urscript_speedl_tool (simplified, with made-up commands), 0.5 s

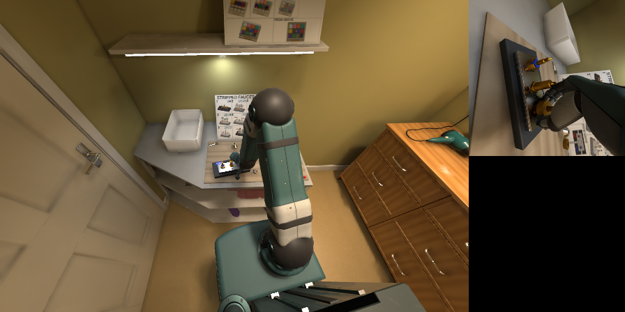R 32 753 544, 30 91 27, -68 0 73, 33, tips 15 27 124, 24 74 125, 6 75 125. Base. Head -12 52. Camera 821, 0 78 62, 100 0 0

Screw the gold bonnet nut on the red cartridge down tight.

speedl(in_tool([-0.004, -0.001, 0.001, 0.18, 0.82, 1.12]), a=5)
rq_move(213)
set_thumb([0.001, 0.012, -0.003])
set_index([0.000, -0.002, 0.001])
set_middle([0.000, -0.005, -0.003])
set_base([0.000, 0.000, 0.000])
set_head([0.00, 0.00])
